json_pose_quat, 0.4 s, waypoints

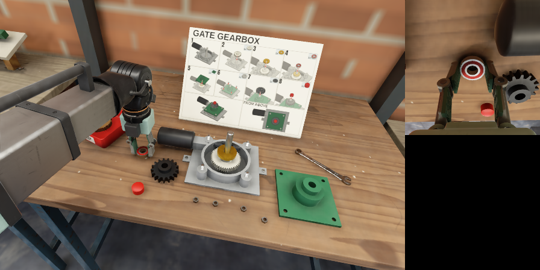R 644 233 22, 0 0 -100, 52 -86 0, 38. Base. Camera 384 -172 512, 59 44 -68, 64 -76 6
{"arm": {"position": [0.644, 0.233, 0.022], "rotation": [0.001, -0.963, -0.268, 0.000], "gripper": 0.038}, "base": [0.000, 0.000, 0.000]}

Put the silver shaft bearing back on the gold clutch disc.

{"arm": {"position": [0.661, 0.205, 0.096], "rotation": [0.002, -0.963, -0.270, -0.001], "gripper": 0.028}}
